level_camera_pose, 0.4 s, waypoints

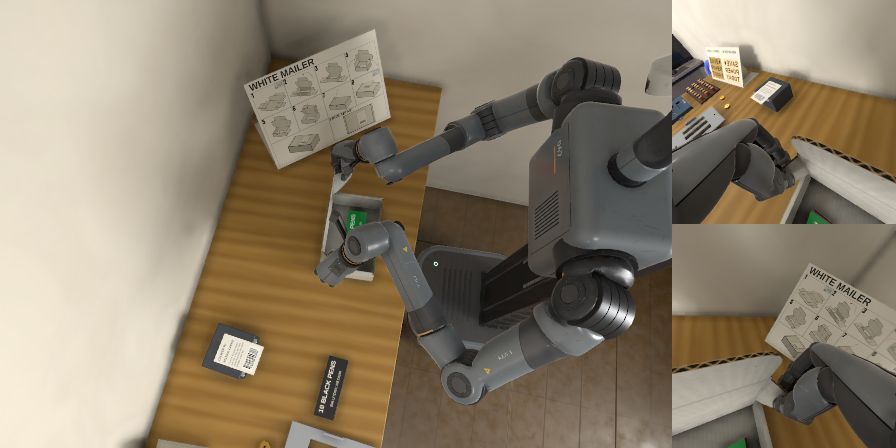R 9 1127 541, -6 96 -28, -57 20 80, 0, tips 17 37 124, 24 52 124, 6 53 125, -13 52 121. L -25 1129 288, -2 93 36, 66 -26 71, 0, tips 16 -38 123, 24 -53 125, 6 -54 125, -13 -53 121. Base. Camera 1309, -1 94 33, 100 1 0
R502782385494596472443520580000t500500500i500500500m500500500r500500500 L494782322498593536566474571000t500500500i500500500m500500500r500500500 B500500500

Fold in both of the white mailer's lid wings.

R505782382478590462480534592000t502513496i500496499m500495498r500497499 L498783325483586549535459584000t502488496i499507498m500504498r500502499
